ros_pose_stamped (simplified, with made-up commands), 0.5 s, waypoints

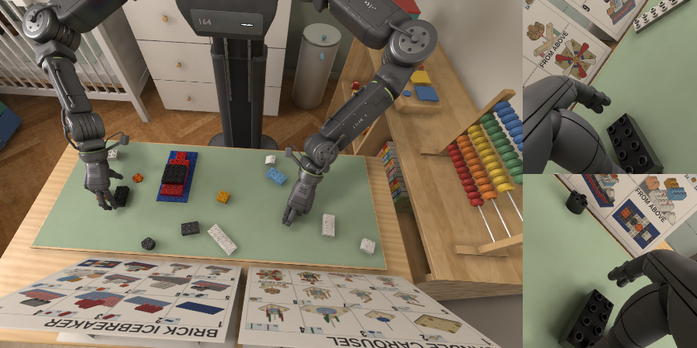R 509 -299 53, 0 1 -100, 99 11 0, 81, tips 13 -11 103, 20 88 105, 6 90 105, -9 34 55, -18 33 50. L 524 227 50, 1 0 -100, -93 36 -1, 81, tips 12 11 103, 20 -89 104, 6 -89 106, -8 -34 55, -17 -33 50. Base. Camera 803 132 700, -51 0 -86, -5 100 3
right_pose: {position: {x: 0.5087, y: -0.2987, z: 0.0526}, orientation: {x: -0.667, y: -0.745, z: -0.004, w: 0.003}}
right_gripper: {position: 0.0806}
right_thumb: {thumb_x: 0.0128, thumb_y: -0.0110, thumb_z: 0.1031}
right_index: {index_x: 0.0200, index_y: 0.0877, index_z: 0.1048}
right_middle: {middle_x: 0.0056, middle_y: 0.0895, middle_z: 0.1053}
right_ring: {ring_x: -0.0085, ring_y: 0.0336, ring_z: 0.0554}
right_little: {little_x: -0.0183, little_y: 0.0330, little_z: 0.0498}
left_pose: {position: {x: 0.5242, y: 0.2269, z: 0.0497}, orientation: {x: -0.565, y: 0.825, z: -0.002, w: 0.002}}
left_gripper: {position: 0.0806}
left_thumb: {thumb_x: 0.0124, thumb_y: 0.0108, thumb_z: 0.1031}
left_index: {index_x: 0.0195, index_y: -0.0891, index_z: 0.1043}
left_middle: {middle_x: 0.0056, middle_y: -0.0892, middle_z: 0.1056}
left_ring: {ring_x: -0.0084, ring_y: -0.0338, ring_z: 0.0553}
left_little: {little_x: -0.0175, little_y: -0.0327, little_z: 0.0496}
base: {forward: 0.0000, left: 0.0000, turn_left: 0.000}

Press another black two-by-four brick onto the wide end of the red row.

right_pose: {position: {x: 0.5090, y: -0.3010, z: 0.0511}, orientation: {x: -0.672, y: -0.740, z: 0.000, w: 0.001}}
right_thumb: {thumb_x: 0.0129, thumb_y: -0.0116, thumb_z: 0.1030}
right_index: {index_x: 0.0201, index_y: 0.0889, index_z: 0.1044}
right_middle: {middle_x: 0.0056, middle_y: 0.0897, middle_z: 0.1053}
right_ring: {ring_x: -0.0086, ring_y: 0.0336, ring_z: 0.0555}
right_little: {little_x: -0.0181, little_y: 0.0330, little_z: 0.0499}
left_pose: {position: {x: 0.5240, y: 0.2269, z: 0.0497}, orientation: {x: -0.565, y: 0.825, z: -0.002, w: 0.002}}
left_thumb: {thumb_x: 0.0125, thumb_y: 0.0110, thumb_z: 0.1033}
left_index: {index_x: 0.0194, index_y: -0.0886, index_z: 0.1048}
left_middle: {middle_x: 0.0055, middle_y: -0.0887, middle_z: 0.1055}
left_ring: {ring_x: -0.0084, ring_y: -0.0339, ring_z: 0.0555}
left_little: {little_x: -0.0172, little_y: -0.0327, little_z: 0.0496}
base: {forward: 0.0001, left: 0.0000, turn_left: 0.000}
